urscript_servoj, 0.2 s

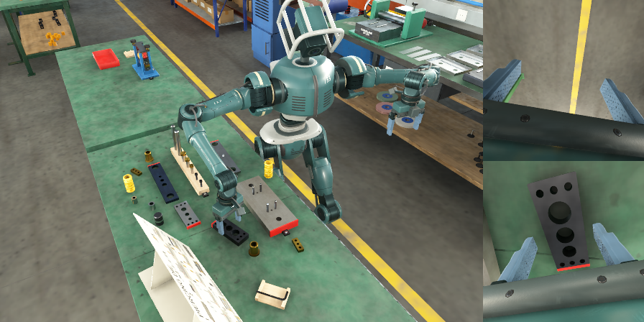R joints 103 71 -123 89 -85 70 -14, 441 -460 42, 0 0 -100, 49 -87 0, 78. L joints 91 70 -69 124 102 -108 56, 349 291 231, 1 0 -100, 0 100 0, 110. Torso joints 380. Base. Camera 1390 -666 1067, -77 21 -61, 29 95 -4
servoj([1.8000, 1.2478, -2.1398, 1.5530, -1.4828, 1.2211, -0.2459]) # right
rq_move(74) # right
servoj([1.5832, 1.2252, -1.2024, 2.1651, 1.7867, -1.8789, 0.9702]) # left
rq_move(0) # left
set_torso([0.380])
set_base([0.000, 0.000, 0.0000])

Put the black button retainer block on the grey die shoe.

servoj([1.7468, 1.2262, -2.1442, 1.5230, -1.4772, 1.1705, -0.2546]) # right
servoj([1.5833, 1.2261, -1.2022, 2.1658, 1.7870, -1.8788, 0.9702]) # left
set_base([0.000, 0.000, 0.0002])
